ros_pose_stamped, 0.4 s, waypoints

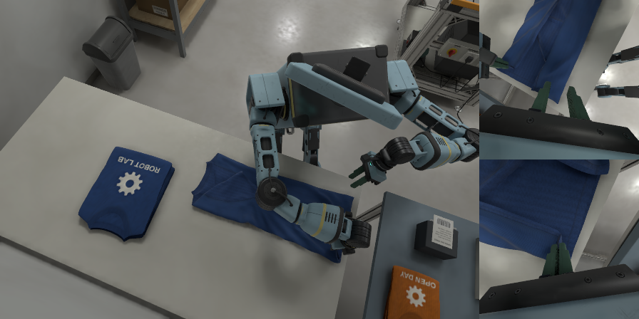R 579 -31 44, 4 -1 -100, 5 100 -1, 3. L 363 63 158, 11 -45 -89, -94 25 -25, 33. Base. Camera 668 -468 1159, -41 10 -91, 16 99 4
right_pose: {position: {x: 0.5788, y: -0.0312, z: 0.0441}, orientation: {x: 0.023, y: 1.000, z: -0.006, w: 0.020}}
right_gripper: {position: 0.0034}
left_pose: {position: {x: 0.3629, y: 0.0632, z: 0.1579}, orientation: {x: 0.572, y: -0.784, z: 0.222, w: 0.089}}
left_gripper: {position: 0.0327}
base: {forward: 0.0000, left: 0.0000, turn_left: 0.000}

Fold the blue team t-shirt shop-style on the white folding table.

right_pose: {position: {x: 0.5693, y: -0.0167, z: 0.0758}, orientation: {x: 0.023, y: 1.000, z: -0.006, w: 0.020}}
right_gripper: {position: 0.0061}
left_pose: {position: {x: 0.3630, y: 0.0631, z: 0.1579}, orientation: {x: 0.572, y: -0.784, z: 0.222, w: 0.089}}
base: {forward: -0.0001, left: 0.0000, turn_left: 0.000}
